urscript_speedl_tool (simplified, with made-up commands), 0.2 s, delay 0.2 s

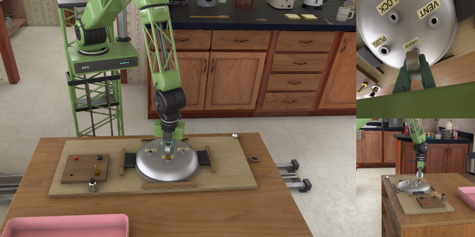R -4 789 938, 0 100 0, 99 0 -15, 19. Base. Camera 889, 2 55 83, 100 -4 0

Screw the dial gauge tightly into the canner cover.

speedl(in_tool([0.000, 0.000, 0.000, 0.00, 0.00, 1.53]), a=5)
rq_move(255)
set_base([0.000, 0.000, 0.00])
